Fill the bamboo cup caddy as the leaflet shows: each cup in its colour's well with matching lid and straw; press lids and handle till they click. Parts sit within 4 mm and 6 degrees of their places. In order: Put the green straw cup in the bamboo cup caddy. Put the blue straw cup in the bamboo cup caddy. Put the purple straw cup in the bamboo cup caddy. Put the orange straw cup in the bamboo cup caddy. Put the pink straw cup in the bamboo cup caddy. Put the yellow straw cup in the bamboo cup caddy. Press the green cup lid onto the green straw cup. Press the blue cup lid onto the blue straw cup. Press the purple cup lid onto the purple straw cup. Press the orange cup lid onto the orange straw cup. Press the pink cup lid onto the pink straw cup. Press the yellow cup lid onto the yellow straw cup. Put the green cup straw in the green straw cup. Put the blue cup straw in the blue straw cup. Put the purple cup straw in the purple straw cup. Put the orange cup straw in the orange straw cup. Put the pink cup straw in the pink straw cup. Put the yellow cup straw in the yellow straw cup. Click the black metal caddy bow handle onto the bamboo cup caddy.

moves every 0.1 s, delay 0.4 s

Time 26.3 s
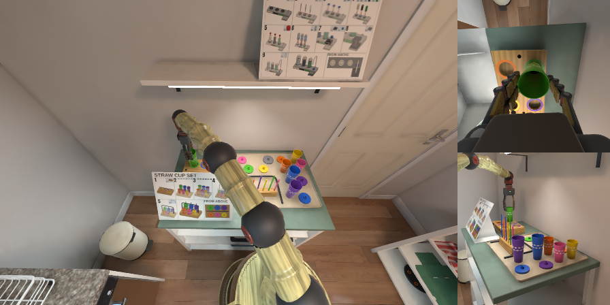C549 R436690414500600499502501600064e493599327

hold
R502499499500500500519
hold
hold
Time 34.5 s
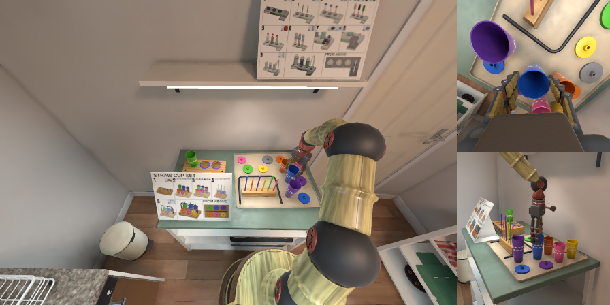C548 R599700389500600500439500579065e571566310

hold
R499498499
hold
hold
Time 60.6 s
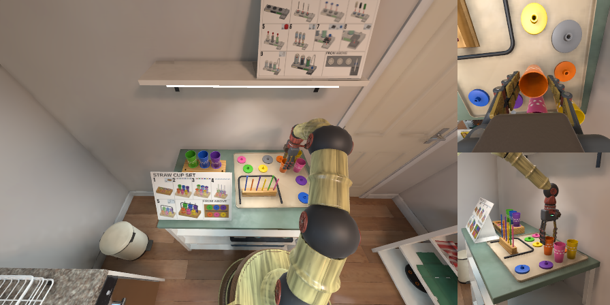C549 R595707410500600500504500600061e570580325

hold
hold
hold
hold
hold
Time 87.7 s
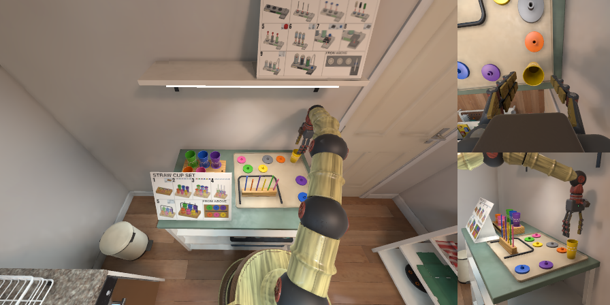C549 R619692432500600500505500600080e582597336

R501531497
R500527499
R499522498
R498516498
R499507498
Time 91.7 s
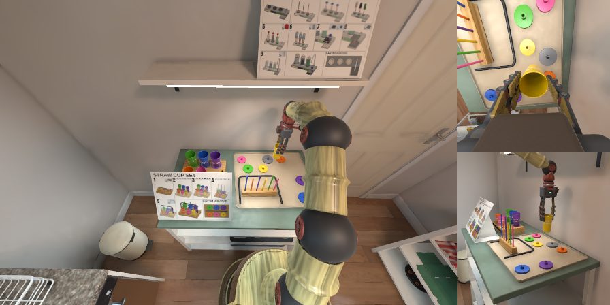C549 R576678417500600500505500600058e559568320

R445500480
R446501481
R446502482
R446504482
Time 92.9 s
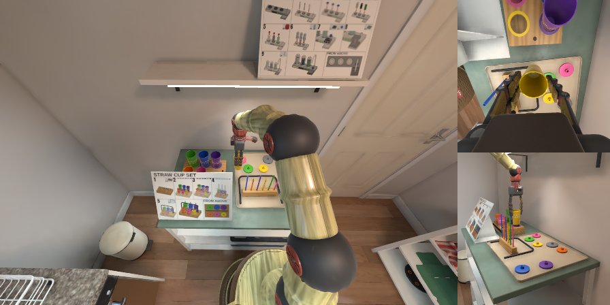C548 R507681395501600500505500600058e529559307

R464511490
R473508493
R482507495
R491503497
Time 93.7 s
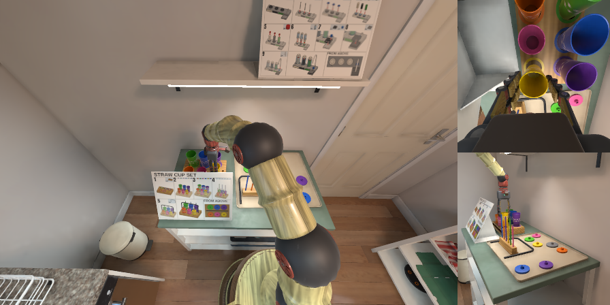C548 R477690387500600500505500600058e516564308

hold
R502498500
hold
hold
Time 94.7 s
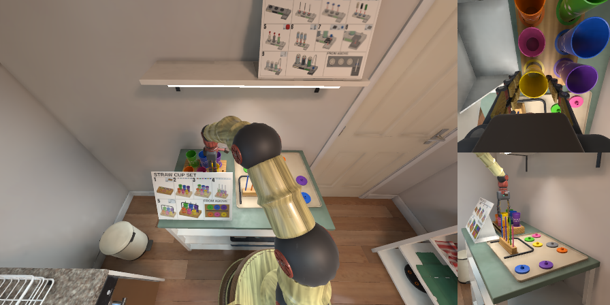C548 R476691387500600500505500600058e515564308

R502515498
R501509498
hold
R501498499
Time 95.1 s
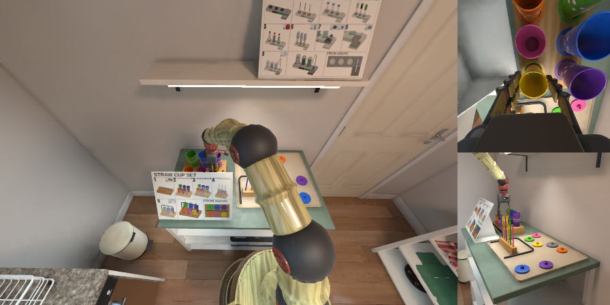C549 R476698388500600499505501600058e514567310

hold
hold
R501498499
R501498499500500500519
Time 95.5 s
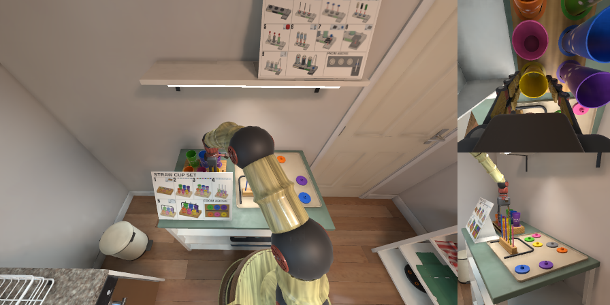C548 R476702388500600500505500600058e514569312

hold
hold
hold
hold
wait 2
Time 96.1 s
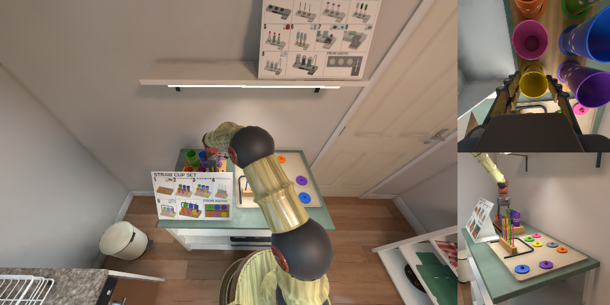C548 R476702388500600500505500600058e514569312

hold
hold
hold
R501484499
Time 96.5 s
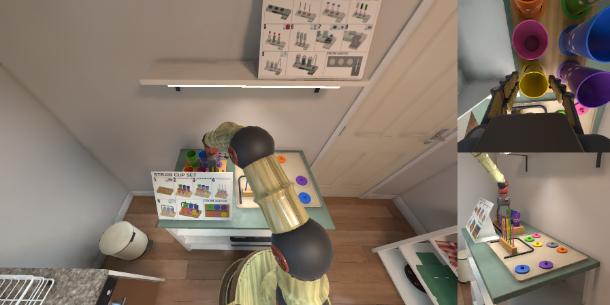C548 R476702388500600500505500600077e514569312

R502468499500500500460
R509453500500500500460
R521451499500500500460
R536459503
R547472507
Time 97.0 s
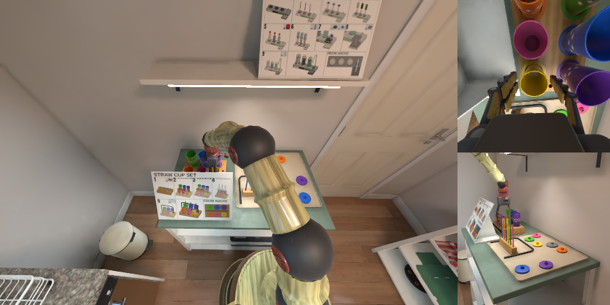C549 R476697388500600500505500600077e515567309

R554491513
R554504518
R552516521
R549522522500500499461
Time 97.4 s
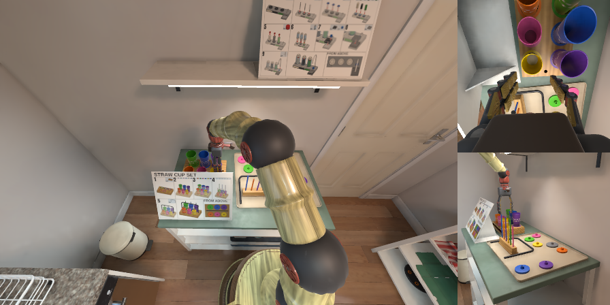C548 R488681390499600501505499600077e523559305

R546527523
R544530523
R541533523
R538534523
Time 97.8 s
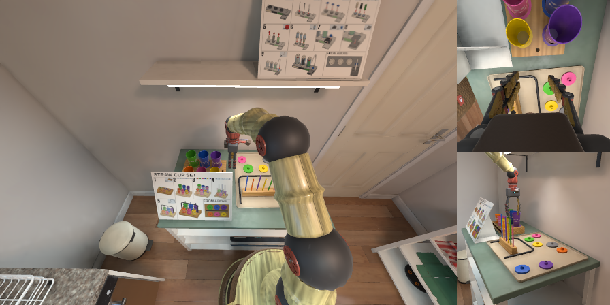C548 R506685396499600500505500600065e529560308

R532531521
R526526517
R519520511
R515514507
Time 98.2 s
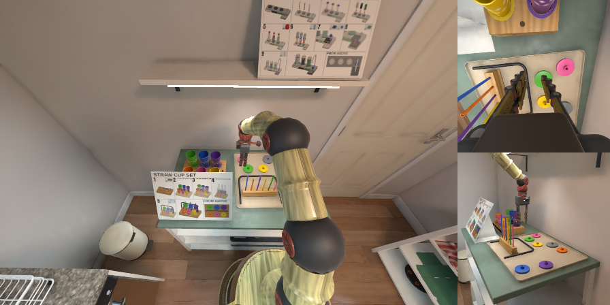C549 R523698406500600499505501600036e535568318

R508507504
hold
hold
hold
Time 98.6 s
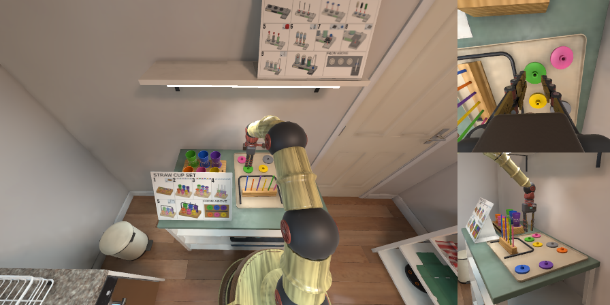C549 R532708412500600499505501600036e540577326

hold
R501508498
R501517497
R501524496
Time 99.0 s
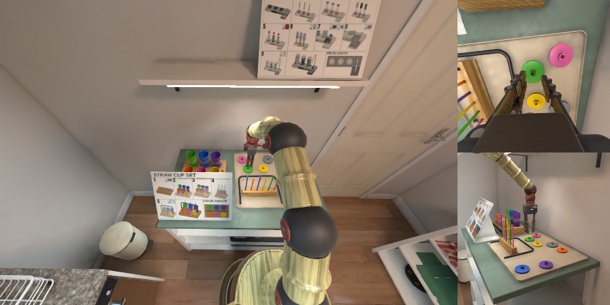C549 R533710413500600500505500600036e540579328

R501521499
R501517499
R501513499
R501507498
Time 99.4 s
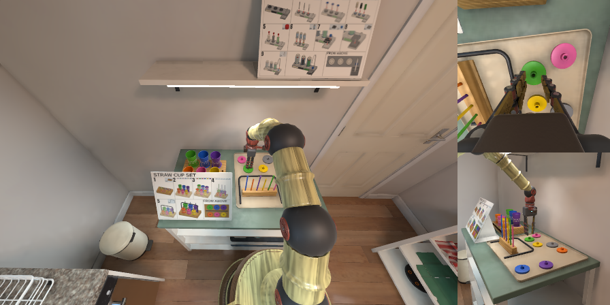C549 R533715413500600500505500600036e540581329

hold
hold
R501498499500500500464
R501498499
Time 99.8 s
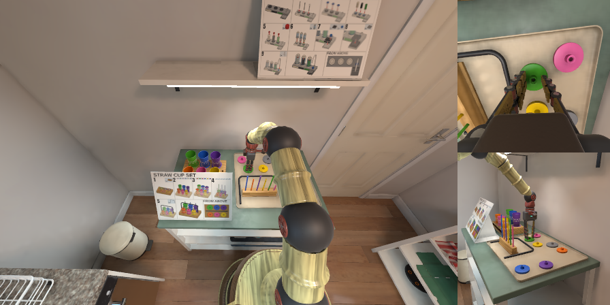C549 R534722413500600500505500600036e540585331

hold
hold
hold
hold
hold
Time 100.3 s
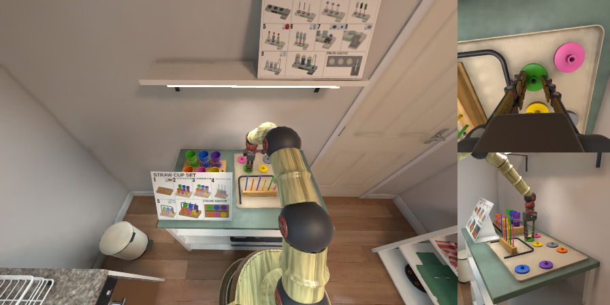C549 R534722413500600500505500600035e540586331

hold
hold
hold
hold
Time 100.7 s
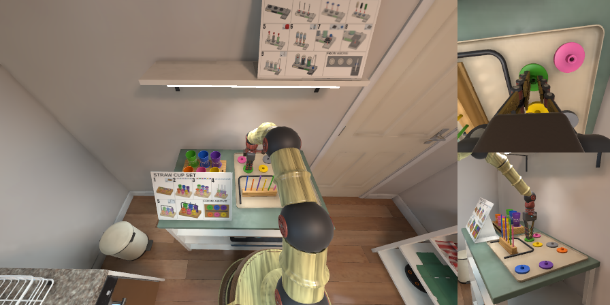C549 R534722413500600500505500600016e540586331

hold
R501483499
R500467499
R494450497
R486446493
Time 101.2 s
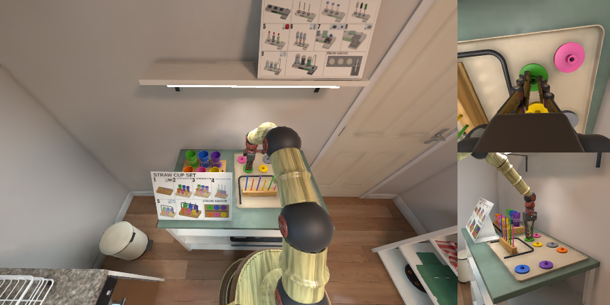C549 R534722413500600500505500600016e540586331

R476445492
R468449490
R462456488
R458459487
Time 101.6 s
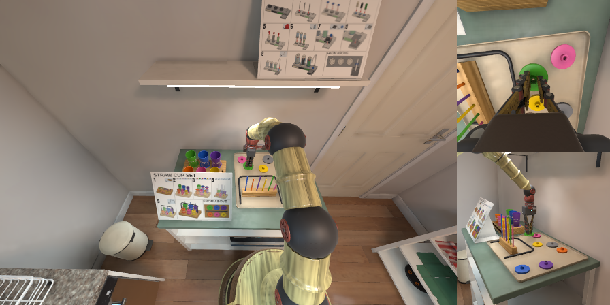C549 R532709412500600500505500600016e540579327

R454464486
R451467486
R448472486
R446476487
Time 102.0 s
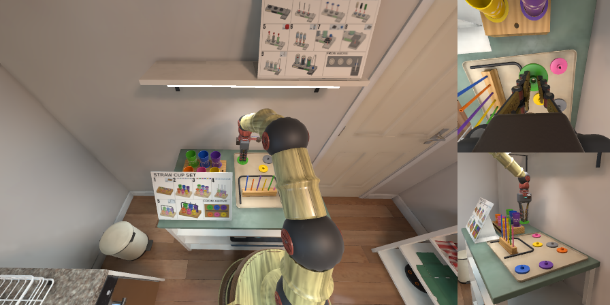C549 R519690408501600500505500600016e535568319

R445481487
R444485488
R443489489
R442493491
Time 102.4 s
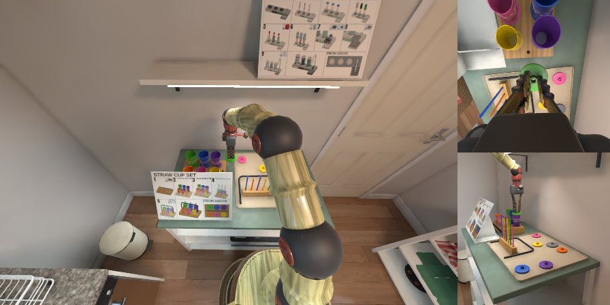C549 R496677403501600500505500600016e525562312

R442499492
R442502493
R444506494
R446508496
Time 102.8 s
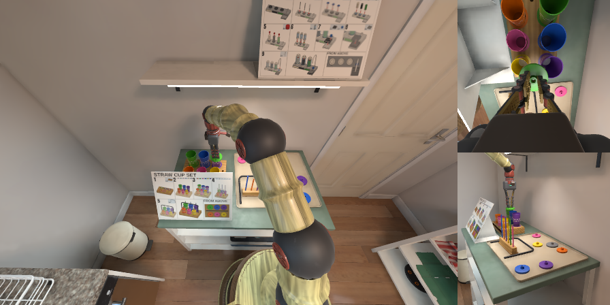C548 R476673399501600500505500600016e518563310

R453510497
R460509499
R471508499
R480505499501500501500
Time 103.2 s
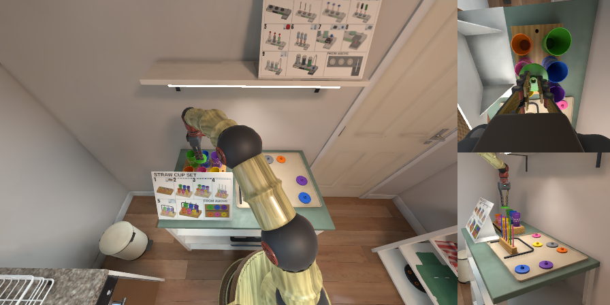C548 R450675397501600499505501600016e504571313

R490501499
hold
R501498499
hold
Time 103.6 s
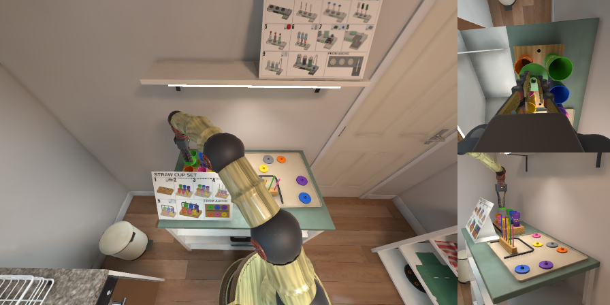C549 R437679396501600499505500600016e497578314

hold
hold
hold
hold
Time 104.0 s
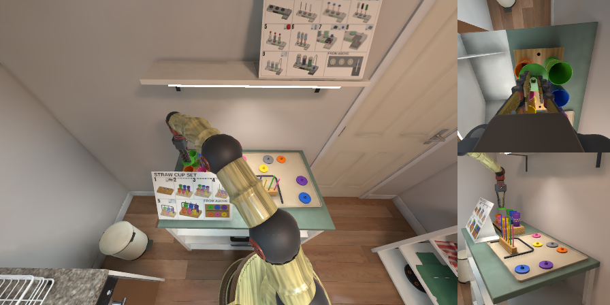C549 R436680397500600500505500600016e496578315

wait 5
R502500509505500500500
R502503521509500500500
R502505528512500500500
R502505529513500499500
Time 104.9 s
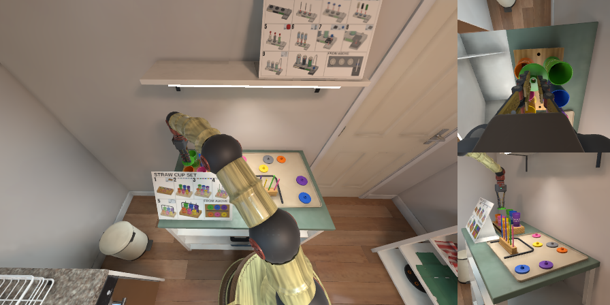C549 R436680397500600500505500600016e496578315

R502503524511500499500
R502501518507500500500
R502500513
R502499510
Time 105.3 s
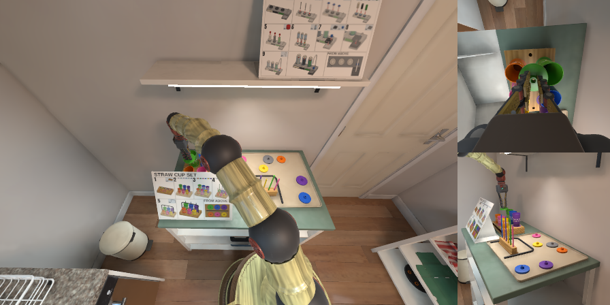C548 R436681404501600509505491599016e495580316

R501500506497500500500
R501500503492500501500
R502502502489500501500
R502502503489500501500
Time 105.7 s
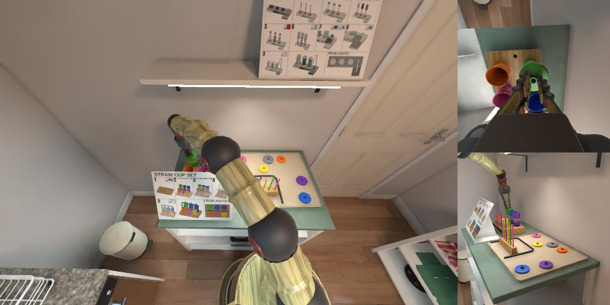C549 R437683412501598519505481598016e495582317

R502502501491500500500
R502502500493500500500
R501505498
R502508497
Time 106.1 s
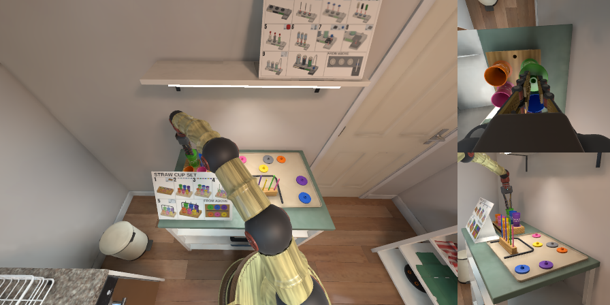C548 R437684415501599511505489599016e494588322

R502512496500500500500
R502516496
R502517497
hold
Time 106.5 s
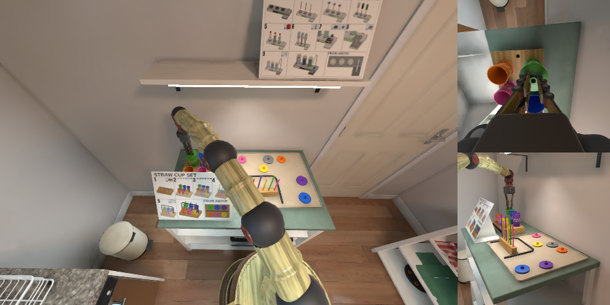C549 R436684415500600500505500600016e493596327

R502516496
hold
hold
R502510496
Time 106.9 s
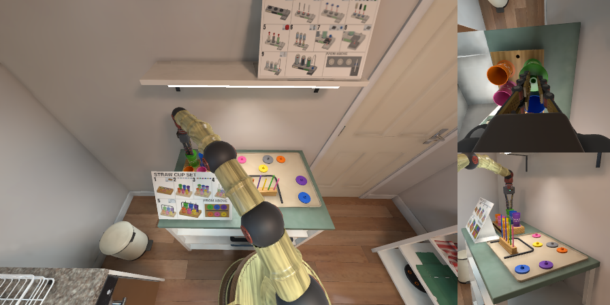C548 R436685417500600501505499600016e492597329

R502505496
R502500496
R502497496499500500518
R503496495
hold
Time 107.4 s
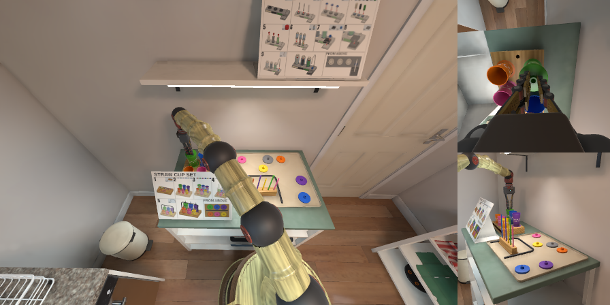C548 R436685416500600501505499600016e492598329

hold
R502497498
hold
hold
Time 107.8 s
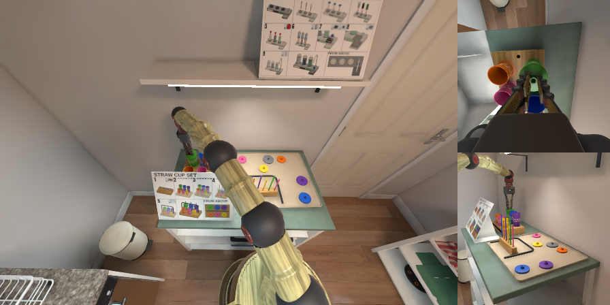C549 R437684415500600500505500600019e494596327

hold
hold
hold
hold
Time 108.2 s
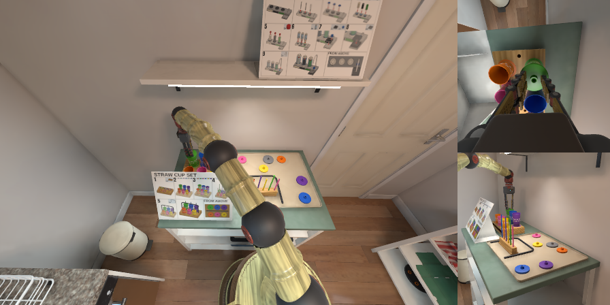C549 R437684415500600500505500600034e494596327

R502484499500500500503
R506470499
R519462500
R535468499
R550478500
R558489500
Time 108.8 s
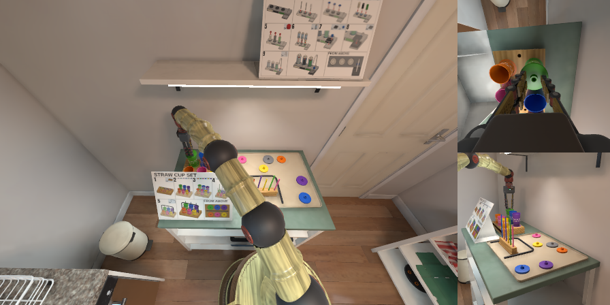C549 R437681415500600500505500600034e494595327

R561498498
R560501497
R560504495
R560506494
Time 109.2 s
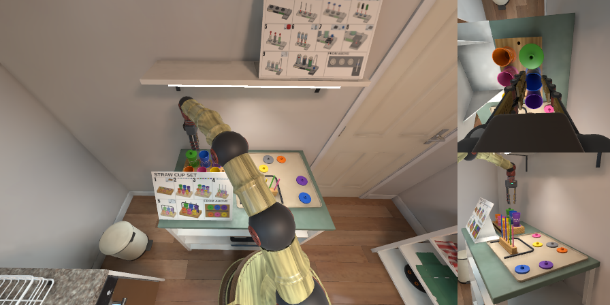C549 R454671416500600500505500600037e504581324

R560507492
R560508492
R560509491
R559510490
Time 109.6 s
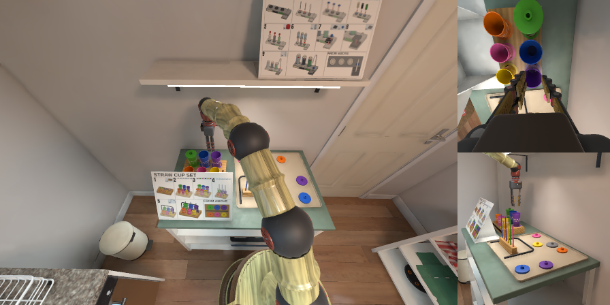C549 R478673414500600500505500600037e516572320

R559510488
R558510487
R558511486
R558511486
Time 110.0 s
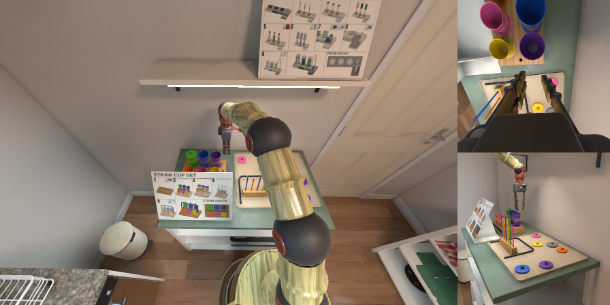C549 R498677412500600500505500600037e524568318

R558511485
R557511484
R557512482
R556512481
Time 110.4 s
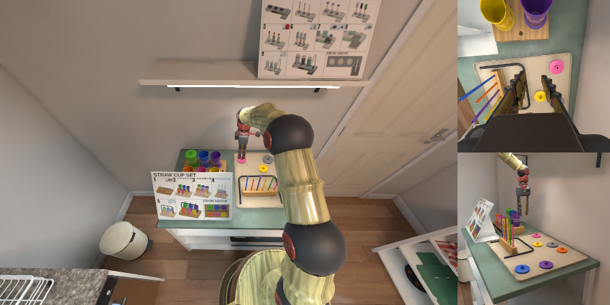C549 R521681408500600500505500600037e535564315

R556512480
R555512479
R555513478
R555513476
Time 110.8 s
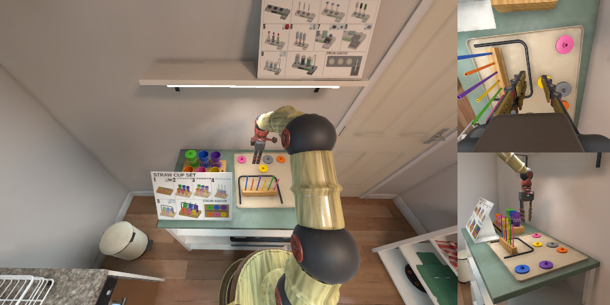C549 R543687402500600500505500600037e544561312

R554513475
R553512473
R551513472
R550514470
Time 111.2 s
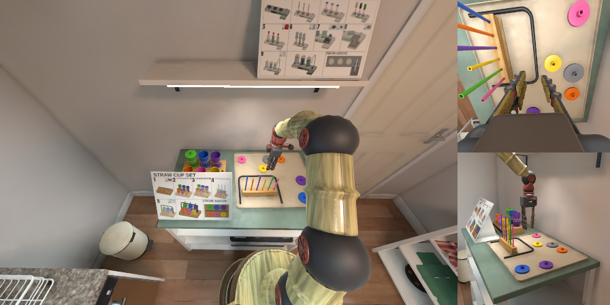C549 R568694392500600500505500600037e556561309

R549513469
R547513466
R545513464
R541513463
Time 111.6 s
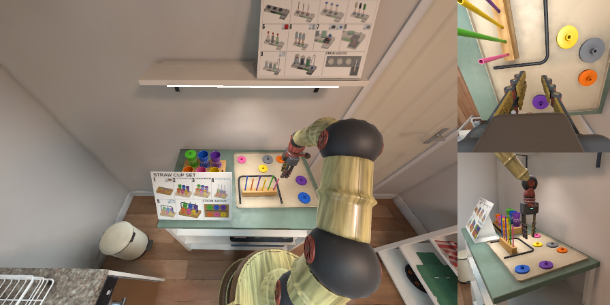C548 R586699383500600500505500600037e563561307

R535512466
R528510470
R520507476
R513504482
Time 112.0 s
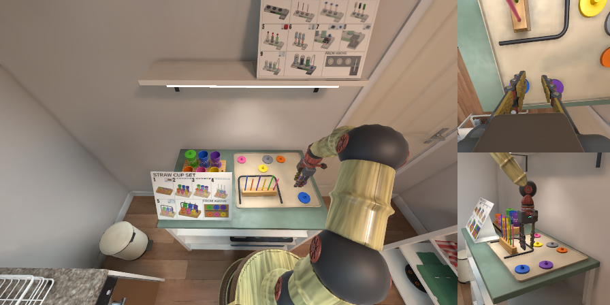C548 R605705370500600500505500600037e573561303

R506501490
hold
R499498499500500500500
R499499499
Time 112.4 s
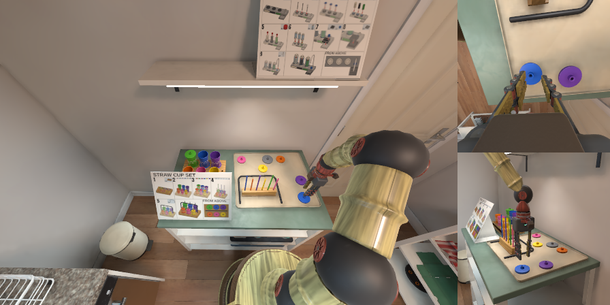C548 R616709359500600500505500600037e580562298

hold
hold
hold
hold
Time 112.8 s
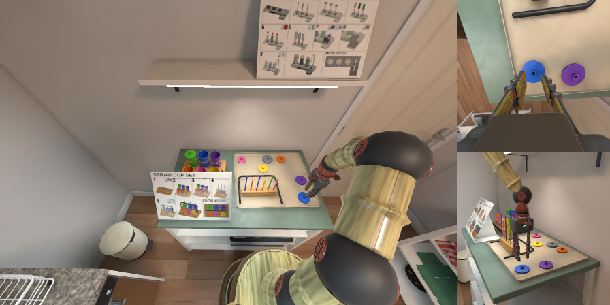C548 R617710358500600500505500600037e580562298

R497498499
hold
R497498499
hold
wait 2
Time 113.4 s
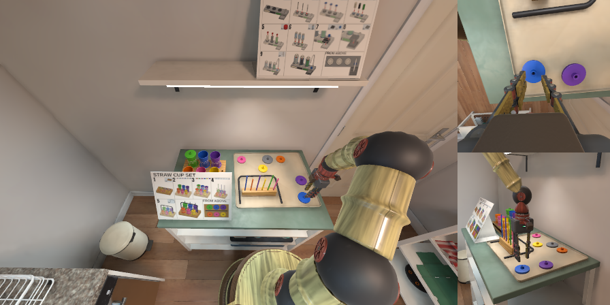C548 R617710358500600500505500600037e580562298

R500508499
R500518499
R500525498
R500522500
R499518499
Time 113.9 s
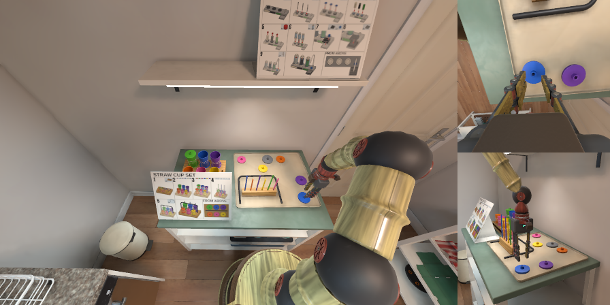C548 R616710358500600500505500600037e580562298

R499512499
R499506498
hold
hold
